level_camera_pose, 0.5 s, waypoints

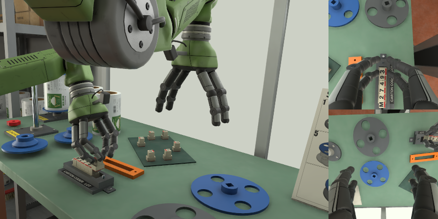R 63 122 566, 0 100 0, -76 0 65, 126, tips 18 -74 147, 18 74 147, -18 74 147, -18 -74 147. L -142 253 616, 35 89 -28, -65 1 -76, 12, tips 18 14 147, 18 -14 147, -18 -15 147, -18 15 147. Base. Camera 335, 1 21 98, 100 -5 0
R516530392500600500424500565126t500500500i500500500m500500500r500500500 L464563404535589472435501424012t500500500i500500500m500500500r500500500 B500500500

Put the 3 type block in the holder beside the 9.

L464563404537588471435502424012t500499499m500507499r500494498
